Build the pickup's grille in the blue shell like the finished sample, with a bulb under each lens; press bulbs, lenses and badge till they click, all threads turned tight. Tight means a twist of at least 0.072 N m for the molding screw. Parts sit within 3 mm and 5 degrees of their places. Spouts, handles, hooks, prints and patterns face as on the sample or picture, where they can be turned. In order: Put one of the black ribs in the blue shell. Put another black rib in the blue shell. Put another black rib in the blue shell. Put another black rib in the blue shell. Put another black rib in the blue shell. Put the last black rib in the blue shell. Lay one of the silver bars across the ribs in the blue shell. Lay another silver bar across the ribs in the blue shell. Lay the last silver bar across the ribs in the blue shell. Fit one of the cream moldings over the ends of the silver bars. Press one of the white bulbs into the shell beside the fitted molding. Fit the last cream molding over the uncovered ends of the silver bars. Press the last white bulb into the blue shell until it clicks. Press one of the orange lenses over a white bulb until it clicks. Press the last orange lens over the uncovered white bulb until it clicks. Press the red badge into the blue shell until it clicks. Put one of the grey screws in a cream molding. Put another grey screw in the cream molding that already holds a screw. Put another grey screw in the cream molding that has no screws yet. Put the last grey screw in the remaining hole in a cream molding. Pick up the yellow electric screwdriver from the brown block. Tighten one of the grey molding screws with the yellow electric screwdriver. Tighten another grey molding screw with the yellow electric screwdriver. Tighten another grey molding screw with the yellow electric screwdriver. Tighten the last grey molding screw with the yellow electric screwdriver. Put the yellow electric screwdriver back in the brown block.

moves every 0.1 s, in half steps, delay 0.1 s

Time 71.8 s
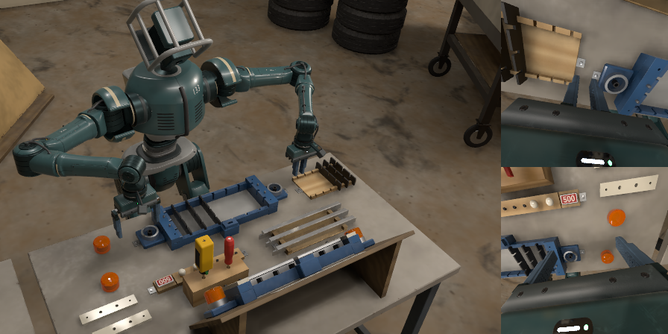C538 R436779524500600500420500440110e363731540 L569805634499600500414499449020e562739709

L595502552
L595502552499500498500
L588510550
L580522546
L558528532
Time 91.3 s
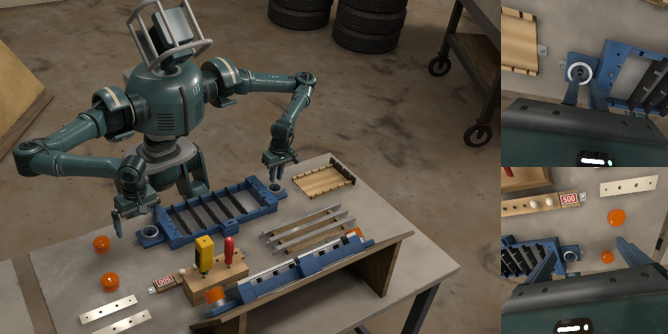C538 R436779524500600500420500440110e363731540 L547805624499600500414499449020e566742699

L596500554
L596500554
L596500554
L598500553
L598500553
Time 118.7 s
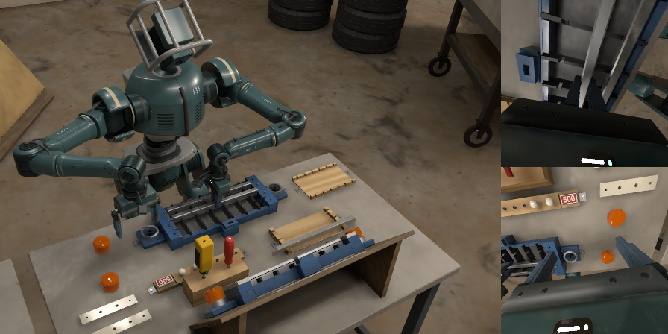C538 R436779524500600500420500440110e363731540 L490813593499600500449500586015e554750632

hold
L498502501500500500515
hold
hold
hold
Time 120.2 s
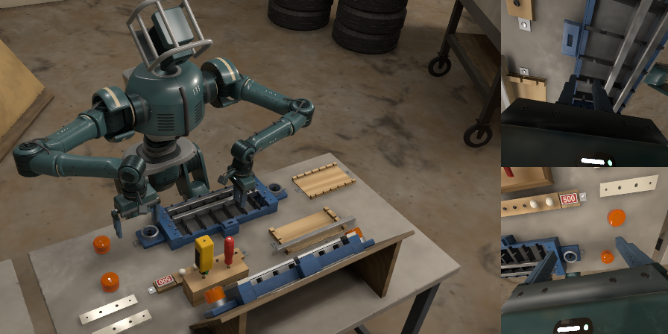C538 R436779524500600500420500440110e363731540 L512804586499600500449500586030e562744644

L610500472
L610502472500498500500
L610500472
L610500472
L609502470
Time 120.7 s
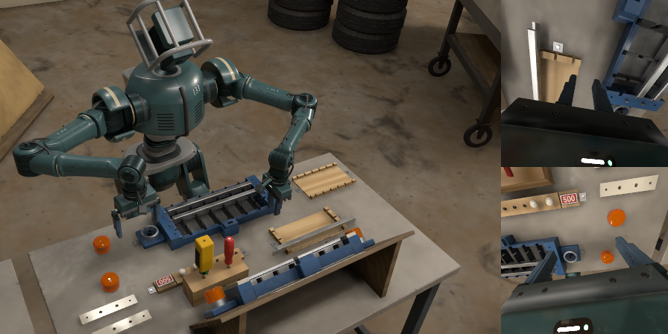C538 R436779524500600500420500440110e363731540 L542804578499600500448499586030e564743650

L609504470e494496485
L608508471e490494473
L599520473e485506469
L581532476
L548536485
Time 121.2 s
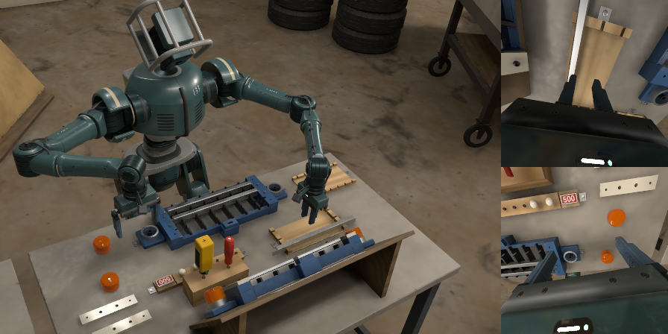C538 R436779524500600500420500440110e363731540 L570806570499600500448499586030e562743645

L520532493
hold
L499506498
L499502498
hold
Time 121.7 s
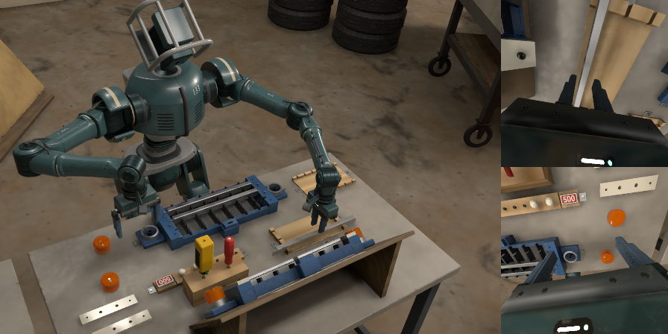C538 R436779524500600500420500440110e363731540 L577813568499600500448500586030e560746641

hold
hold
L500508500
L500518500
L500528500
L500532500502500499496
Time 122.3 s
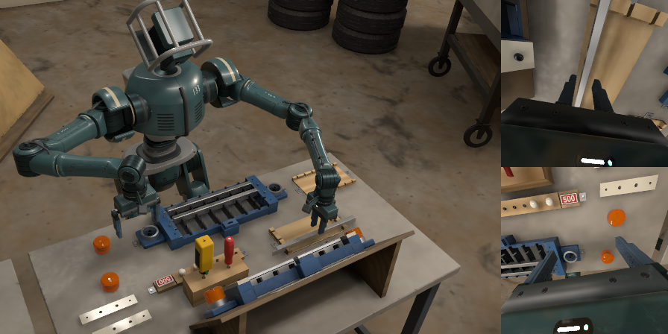C538 R436779524500600500420500440110e363731540 L577815568500600500448500586030e559748640

L500526500
L500516500
L500508500
hold
hold
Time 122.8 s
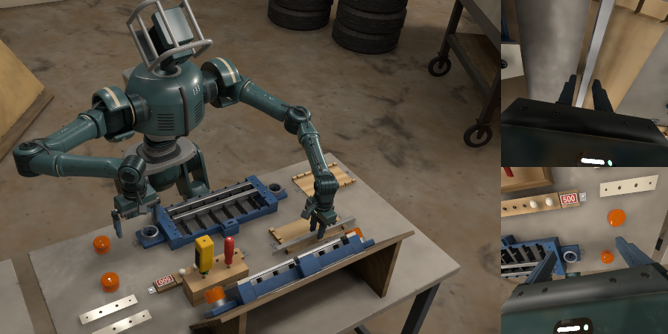C538 R436779524500600500420500440110e363731540 L577820568500600500448500586028e559750639

L500500500499500498474
hold
L500500500500500500500
hold
hold
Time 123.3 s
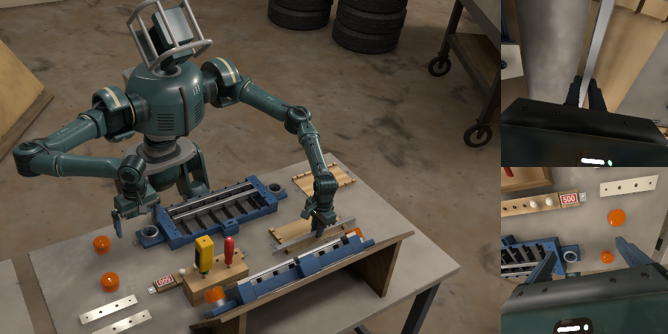C538 R436779524500600500420500440110e363731540 L577820568501600500448500586015e559750640

hold
L500486500
L497468500
L488440501
L472424506e516460518
L443424509e518460532
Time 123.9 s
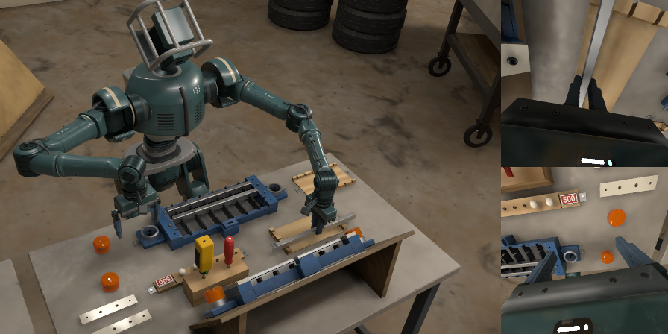C538 R436779524500600500420500440110e363731540 L576814568501600500448500586015e560747641

L415442515e516472528
L399460517e511480522
L394474517
L391484517
L391490517
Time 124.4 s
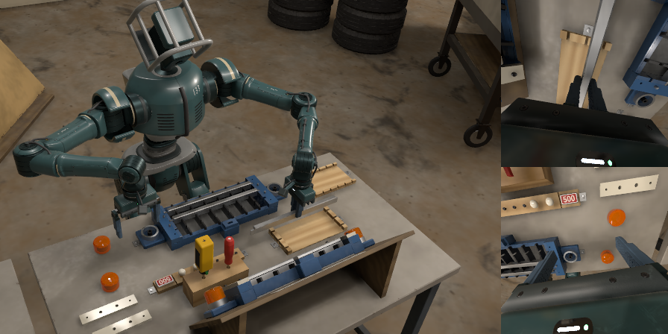C538 R436779524500600500420500440110e363731540 L551800573501600500448500586015e564740647

L390494518
L388498519
L389498517500502503500e488496474
L389500517
L390500518
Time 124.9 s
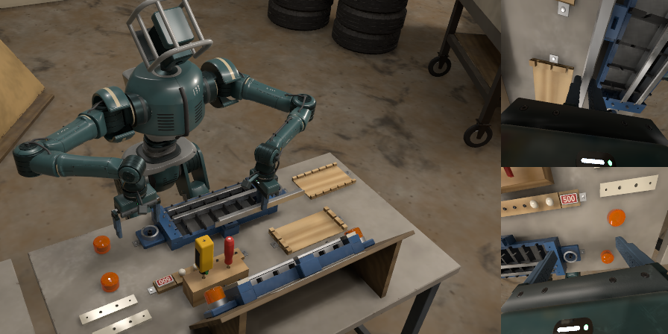C538 R436779524500600500420500440110e363731539 L525799578500600500449500586015e562740644

L392504519
L399512517
L412524515
L444530508
L478528504
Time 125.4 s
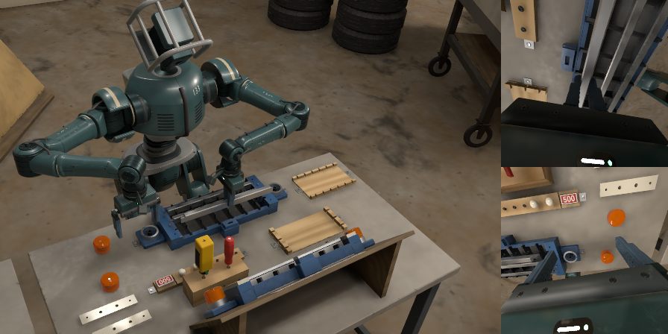C538 R436779524500600500420500440110e363731539 L498802583500600500449500586015e555743632

L496516501
L500506500
hold
hold
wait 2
L500504500
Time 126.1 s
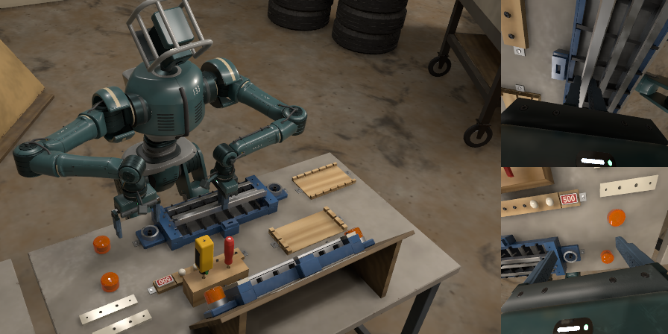C538 R436779524500600500420500440110e363731540 L495806583499600500449499586015e554745631

L499508498498498501500
L499510498
L500510500498500501500
L500512500
L498510501
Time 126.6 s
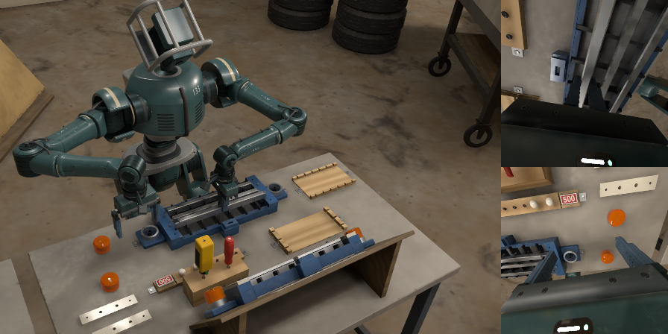C538 R436779524500600500420500440110e363731540 L495808583499600499449500586015e554746631

L500510500
L500510500
L500510500
L500510500
L500512500
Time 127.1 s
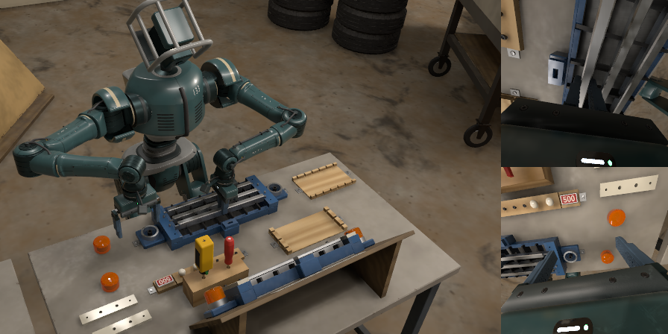C538 R436779524500600500420500440110e363731540 L495811583499600499449500586015e554748632

L500512500
L500510500
L500508500
hold
hold
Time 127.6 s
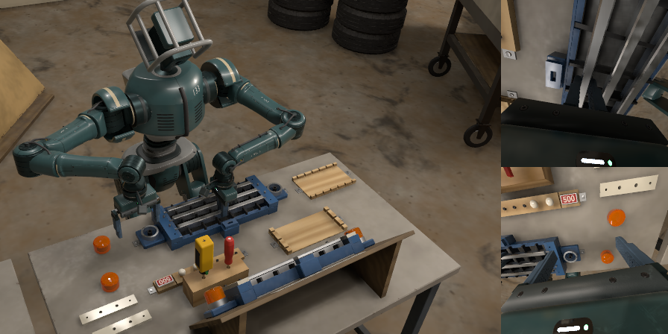C538 R436779524500600500420500440110e363731540 L495814583500600500449500586015e553750631

L500498500500500500500
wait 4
R501500487500510500460 L500500500500500500515
R500500473500520500460 L500498500
R498502457500528500460 L500488500498500501500
R498502447500534500460 L503472500
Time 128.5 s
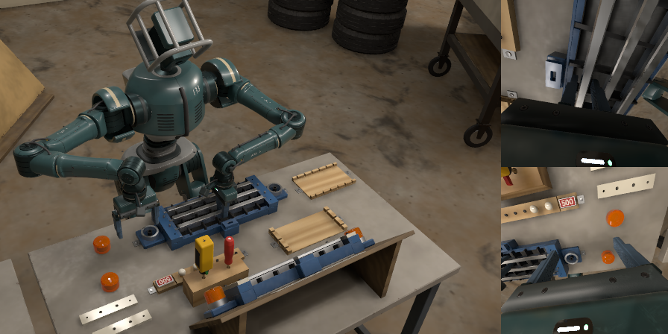C538 R436779521500600500416500446098e364731539 L495814583500600500449500586029e553750631

R501504443500536500465 L518448504
R502506444500538500500 L537430510
R502508444500538500500 L566436519
R501510443500538500500 L589454527
R502514444498538501500 L604472531
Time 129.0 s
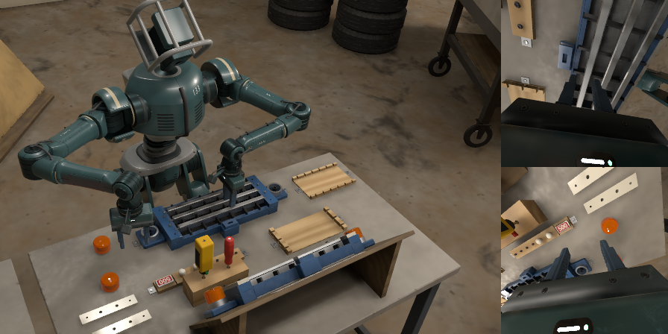C538 R435780505500600501402500479054e369732537 L506800586499600499449501586030e561742642

R502518444498538501500 L608482530
R501522447500536500500 L609492532e528486583
R500524448499536498500 L609496532
R499528451499538498500 L608498530502500499500
R500532453500538500500 L608500530
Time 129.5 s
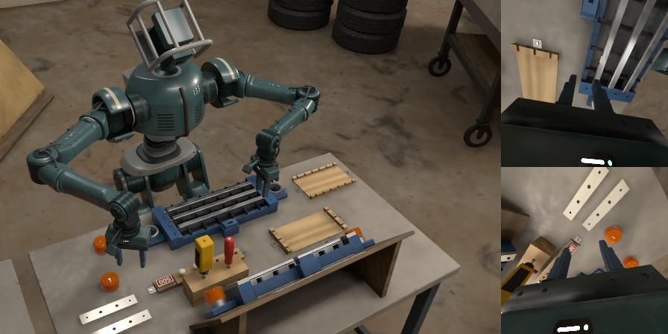C538 R435785492500600500401500510054e374733534 L531796593499600499449501586030e568739660

R501536457500536500500 L603500529
R502542459500536500500 L594500528
R501544464500538500500e525508497 L570500521502500499500
R501548470500538500500 L544500513
R500550473500538500500 L519500506
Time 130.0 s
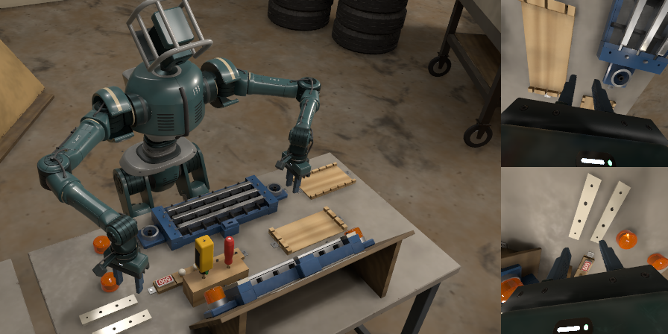C538 R435795481500600501410500544054e381736532 L556796599499600499449500586030e569739674

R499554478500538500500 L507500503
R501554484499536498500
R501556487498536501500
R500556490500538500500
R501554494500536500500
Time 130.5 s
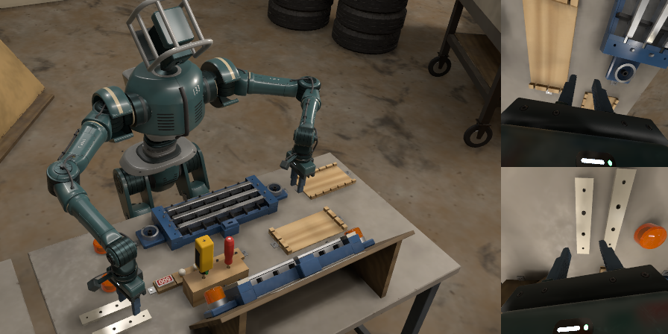C538 R435810475500600500433500574054e388743531 L559796600500600500449500586030e569739675

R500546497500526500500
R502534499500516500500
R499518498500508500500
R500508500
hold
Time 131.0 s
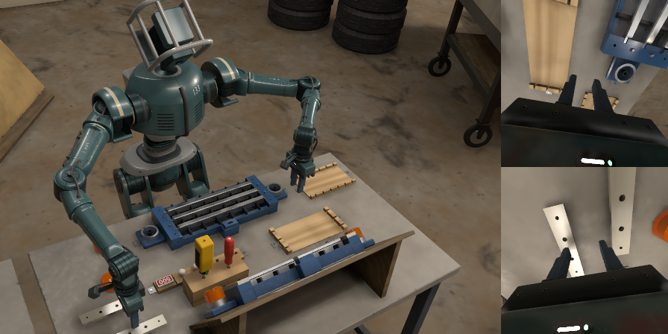C538 R435819475500600500447500585054e390746531 L559796600500600500449500586030e569739675

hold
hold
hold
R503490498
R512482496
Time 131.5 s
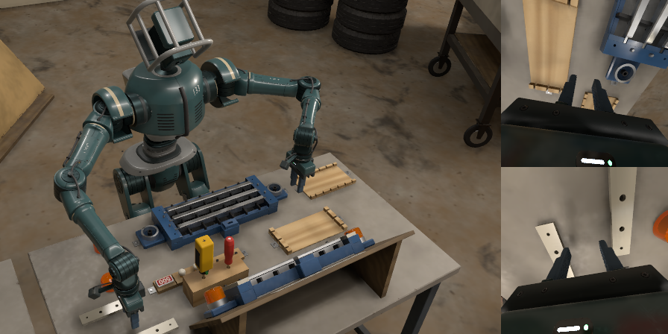C538 R435820475500600500447500585054e390746531 L559796600500600500449500586030e569739675

R537480490500502500500
R560486484
R569496480500502500500
R566508479
R543518488500502500500
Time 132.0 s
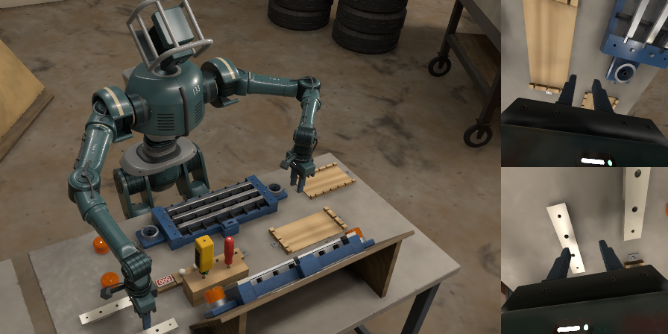C538 R446816471500600500448500585054e403746530 L559796600500600500449500586030e569739675

R519520496
R500514497
hold
hold
R500500500
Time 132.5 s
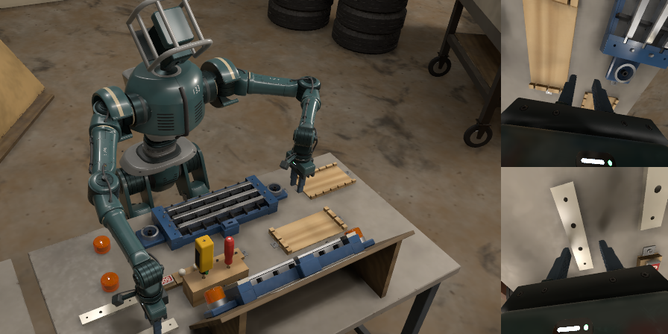C538 R452819470500600500449500586054e413749532 L559796600500600500449500586030e569739675

hold
hold
R500498500500516500500
R500494500500530500500
R502492499500536500500
R503494500500538500500
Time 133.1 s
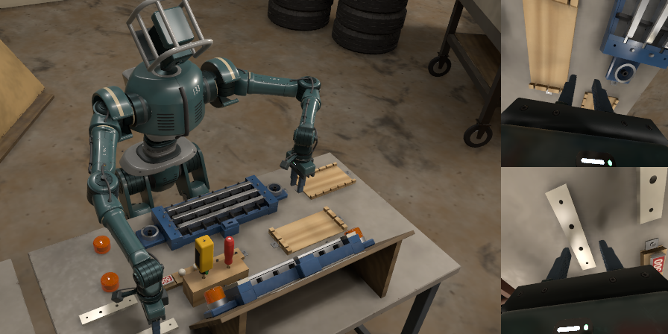C538 R452819470500600500461500592054e412749531 L559796600500600500449500586030e569739675

R504494502500538500500
R504494502500538500500
R504494502500538500500
R507496503500538500500
R507496503500538500500
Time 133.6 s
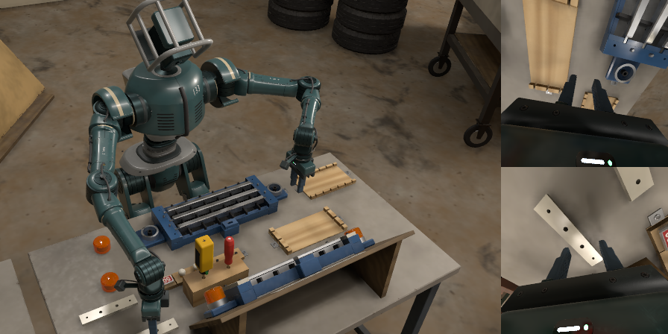C538 R453817470500600500499500600054e412748531 L559796600500600500449500586030e569739675

R507498503500538500500
R505498504500538500500
R507498503502538499500
R506498501502538499500
R507498503501538502500
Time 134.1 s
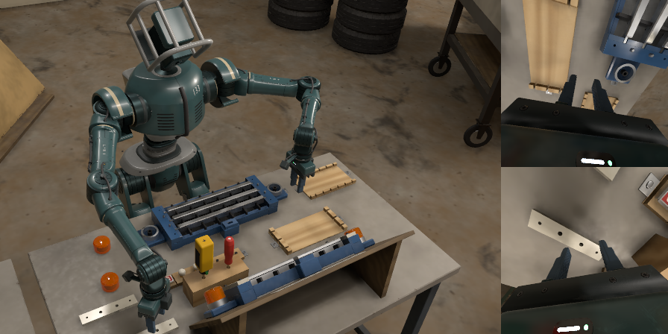C538 R455816471500600500534500594054e413747531 L559796600500600500449500586030e569739675

R505498504501538502500
R507498503500538500500
R507500503500538500500
R507500503500538500500
R507498503500538500500
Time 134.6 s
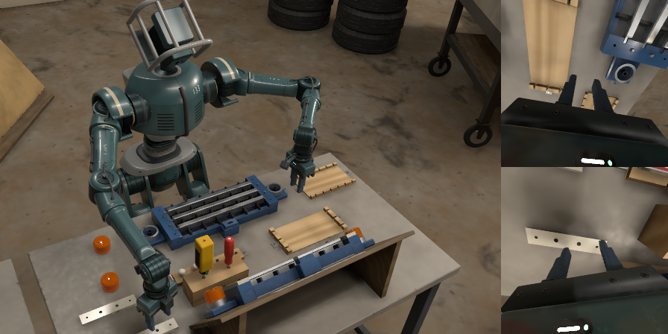C538 R456816471500600500564500577054e414747531 L559796600500600500449500586030e569739675

R507498503500538500500
R507500503500538500500
R507500503502540499500
R507500503502538499500
R505500504501538502500
